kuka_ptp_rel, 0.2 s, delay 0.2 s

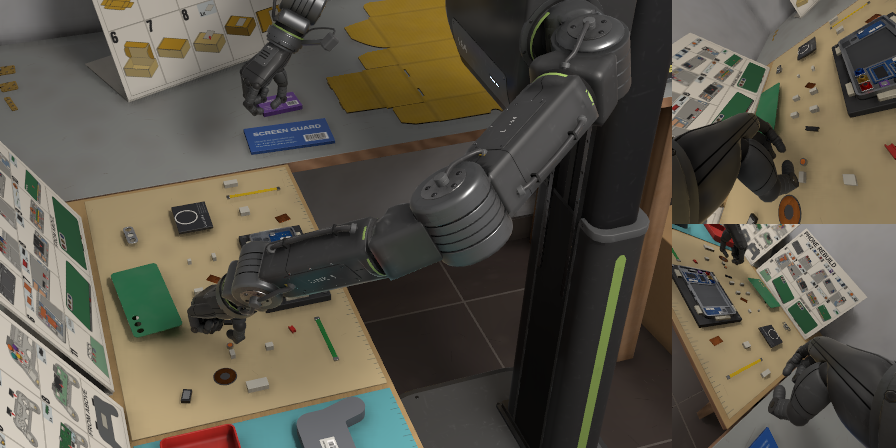R joints 95 86 -124 136 41 -41 48, 389 -268 128, 0 0 -100, 93 36 0, 7, tips 15 25 91, 15 54 91, 6 36 62, -8 34 55, -18 33 50. L joints 78 39 -112 77 111 -25 -35, 568 149 30, 0 0 -100, -54 84 0, 5, tips 14 -27 90, 15 -52 91, 5 -36 62, -8 -34 56, -18 -33 50. Torso joints 818. Base. Camera 749 1248 1084, -24 -75 -61, -95 31 0

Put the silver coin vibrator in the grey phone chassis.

L: PTP_REL {A1 -1.58, A2 -0.65, A3 0.19, A4 -0.87, A5 -0.41, A6 0.98, A7 -0.31}
